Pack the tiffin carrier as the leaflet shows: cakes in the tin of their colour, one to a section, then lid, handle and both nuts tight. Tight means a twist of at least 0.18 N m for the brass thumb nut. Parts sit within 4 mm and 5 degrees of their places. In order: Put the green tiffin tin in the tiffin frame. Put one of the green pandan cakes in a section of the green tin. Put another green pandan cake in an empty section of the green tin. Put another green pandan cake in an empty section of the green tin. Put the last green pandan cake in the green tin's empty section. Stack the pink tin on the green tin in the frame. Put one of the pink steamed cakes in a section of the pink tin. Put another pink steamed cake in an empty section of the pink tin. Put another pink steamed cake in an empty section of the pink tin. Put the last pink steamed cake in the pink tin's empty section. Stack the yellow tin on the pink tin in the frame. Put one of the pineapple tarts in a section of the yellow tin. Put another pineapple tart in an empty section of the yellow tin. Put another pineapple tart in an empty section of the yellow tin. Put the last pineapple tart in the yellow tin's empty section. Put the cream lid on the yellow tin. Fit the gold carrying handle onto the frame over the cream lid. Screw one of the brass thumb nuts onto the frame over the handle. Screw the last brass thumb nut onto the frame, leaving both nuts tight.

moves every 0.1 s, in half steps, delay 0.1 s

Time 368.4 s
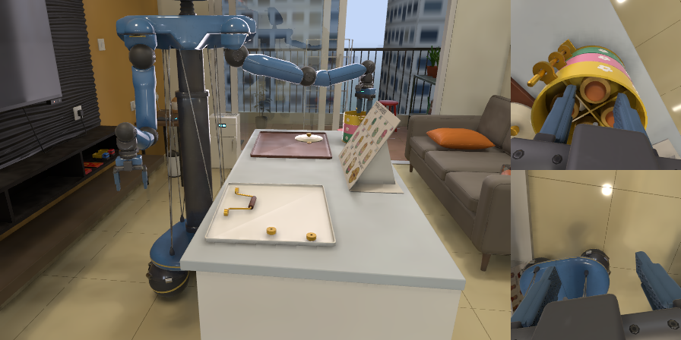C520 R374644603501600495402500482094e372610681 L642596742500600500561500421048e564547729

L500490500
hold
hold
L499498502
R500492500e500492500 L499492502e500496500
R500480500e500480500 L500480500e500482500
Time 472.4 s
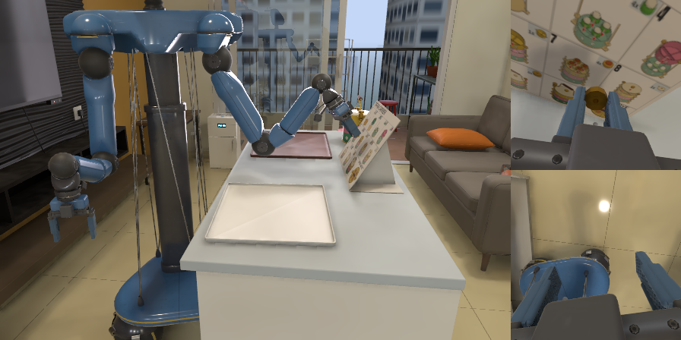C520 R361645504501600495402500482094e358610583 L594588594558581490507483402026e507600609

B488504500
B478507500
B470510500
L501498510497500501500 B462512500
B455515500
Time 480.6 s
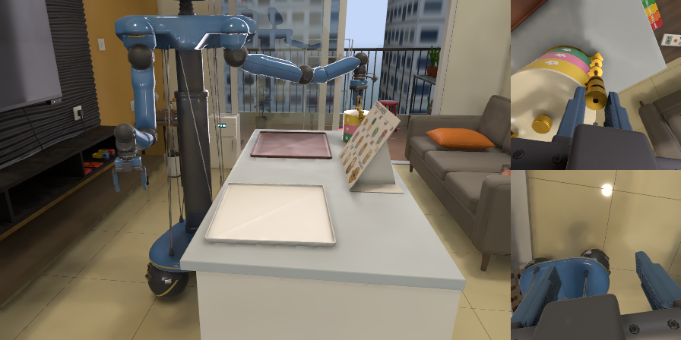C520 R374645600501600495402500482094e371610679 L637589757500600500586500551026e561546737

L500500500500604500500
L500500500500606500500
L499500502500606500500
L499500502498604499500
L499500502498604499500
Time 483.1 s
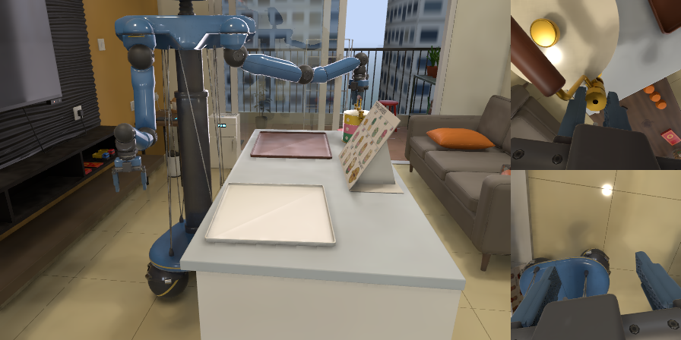C520 R374645600501600495402500482094e371610679 L637589758500600500438500579025e561546737

L503502502498498499510
L502502501498498499505
hold
hold
L502496501
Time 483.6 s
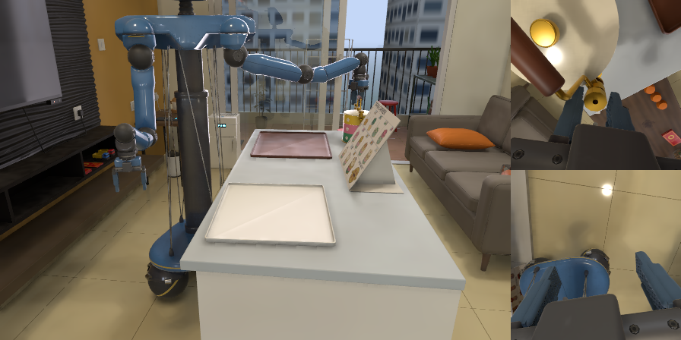C520 R374645600501600495402500482094e371610679 L637589758500600499438500578030e561546737

L500482504
L498470506500494500504
L500476504500458500500
L499490502500418500500
L500500500502400501500
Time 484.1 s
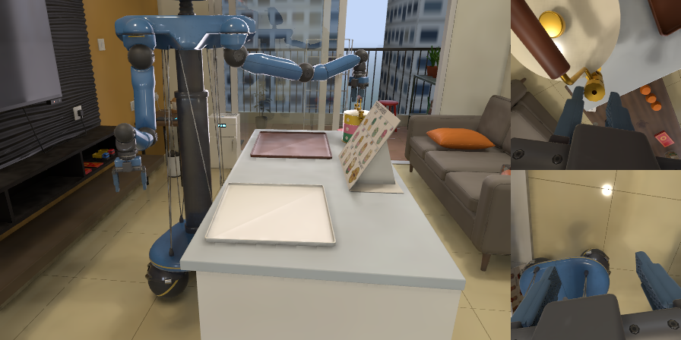C520 R374645600501600495402500482094e371610679 L637585759500600499422501562034e562544738

L501502498502396501500
L501500498500396500500
L500498500500396500500
L499498502499398502500
L500498500500398500500
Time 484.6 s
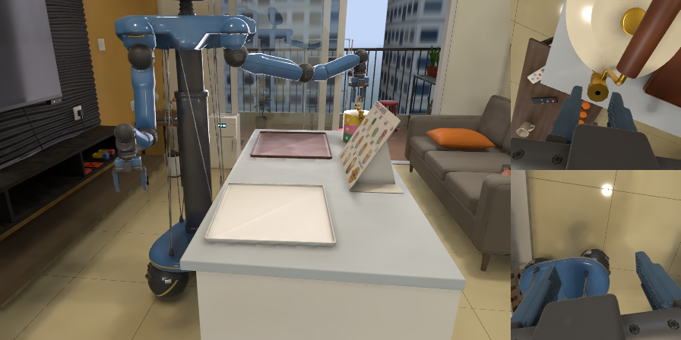C520 R374645600501600495402500482094e371610679 L637585759500600500405500470034e562543738

L500500500500396500500
L498502499500396500500
L499498502500396500500
L500498500500398500500
L500498500500398500500
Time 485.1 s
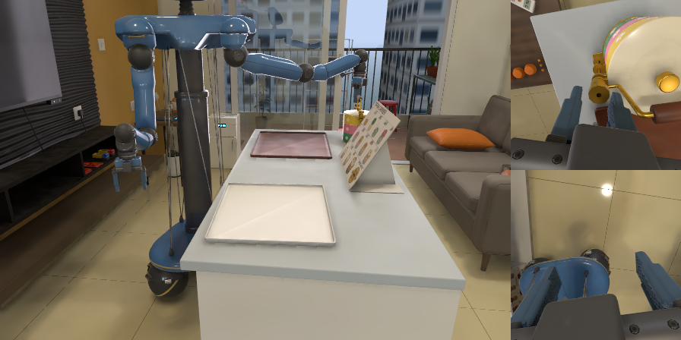C520 R374645600501600495402500482094e371610679 L637585759500600500472500404034e562544738

L498500499498396499500
L500500500498396499500
L500500500499396502500
L500500500499398502500
L500500500500398500500
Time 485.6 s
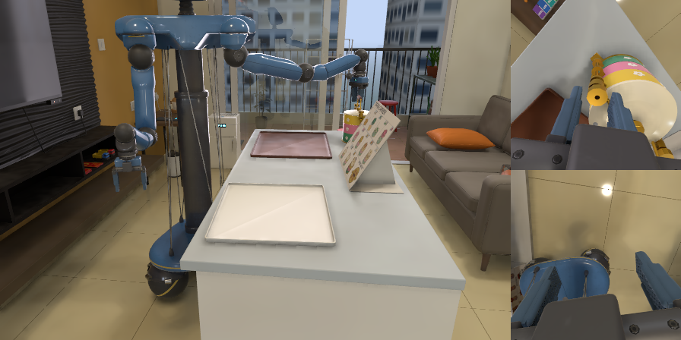C520 R374645600501600495402500482094e371610679 L637585759500600500564500423034e562543738

L500500500500396500500
L500498500500396500500
L500498500500396500500
L498500499500398500500
L500500500500398500500
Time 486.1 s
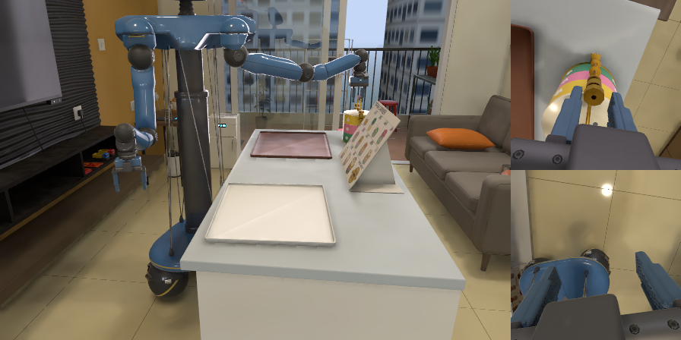C520 R374645600501600495402500482094e371610679 L637585759500600500599500511034e562544738

L500500500500396500500
L499498502500396500500
L499498502500398500500
L500498500500398500500
L500500500500404500500
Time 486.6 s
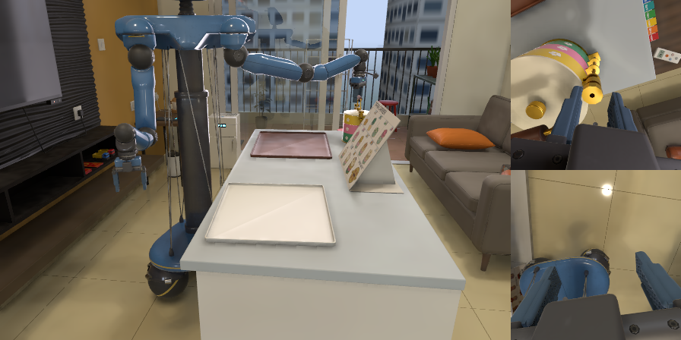C520 R374645600501600495402500482094e371610679 L637585759500600500546500589034e562544738

L500506496500440500500
L500512493
L499516494500496500500
L498518499500500500466
L500514500
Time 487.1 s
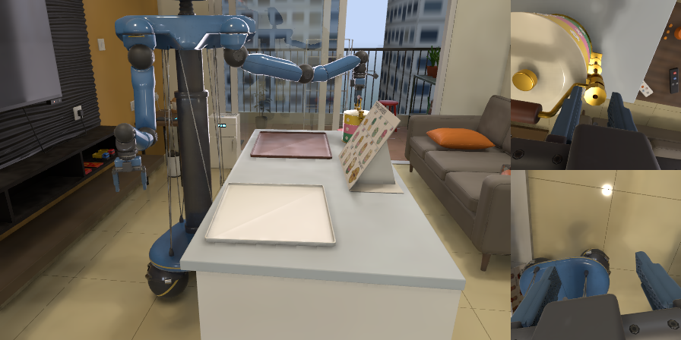C520 R374645600501600495402500482094e371610679 L637588758500600500511500599034e561546737

L500506500
L500502500
L500502500500506500500
L500502500500544500500
L500502500500584500500
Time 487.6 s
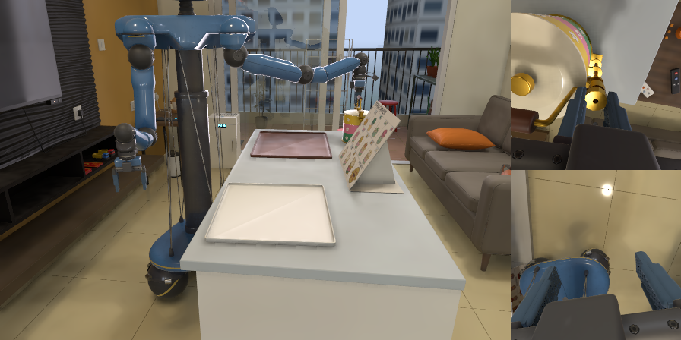C520 R374645600501600495402500482094e371610679 L637589758500600500518500598025e561546737

L499502502500600500500
L499502502500602500500
L499502502500604500500
L499502502500604500500
L502502501500604500500
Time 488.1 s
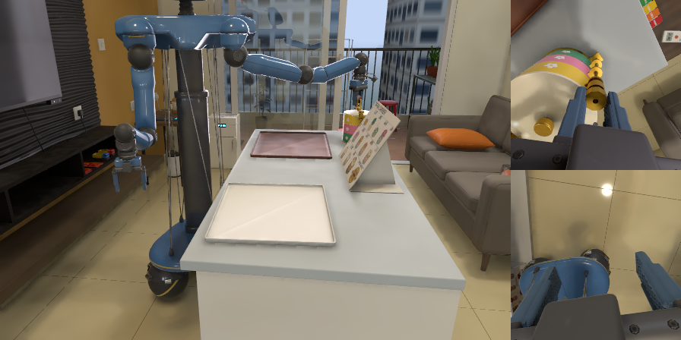C520 R374645600501600495402500482094e371610679 L637589758500600500590500543025e561546737

L502502501500604500500
L502502501498604499500
L501502503498604499500
L501502503500604500500
L502502501501602498500
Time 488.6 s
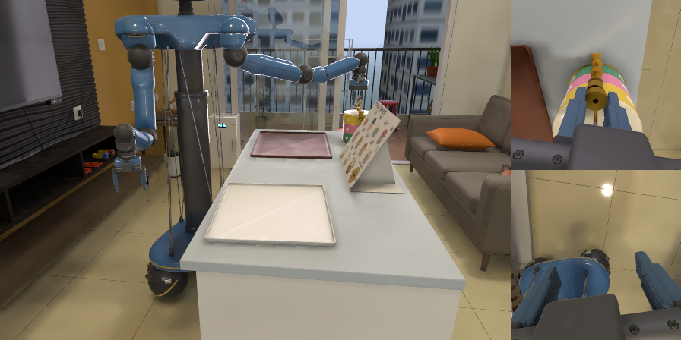C520 R374645600501600495402500482094e371610679 L636589758500600499586500449025e561546737

L502502501501602498500
L502502501500604500500
L503502502500604500500
L502502501499604497500
L502502501499604497500
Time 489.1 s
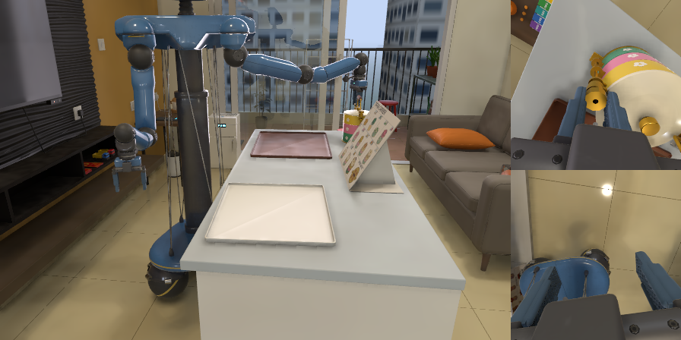C520 R374645600501600495402500482094e371610679 L636589758500600500506500400025e561547737

L502502501500604500500
L502502501500604500500
L503502499501604498500
L503502499501604498500
L503502499500602500500
